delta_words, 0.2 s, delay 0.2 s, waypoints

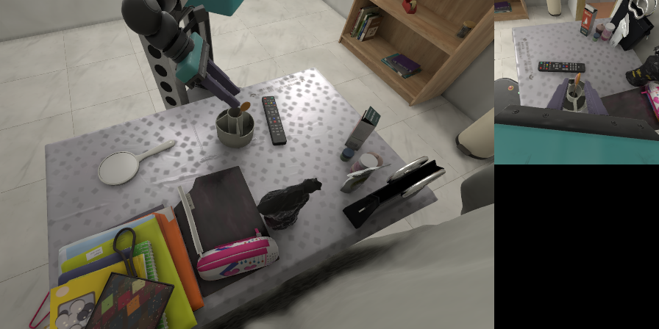R -21 444 484, 65 76 -1, 1 -2 -100, 40. Camera 608, 3 85 52, 100 -3 0

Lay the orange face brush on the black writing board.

R right 24 down 28 near 2 tipaway 2 cw 3 tipleft 1
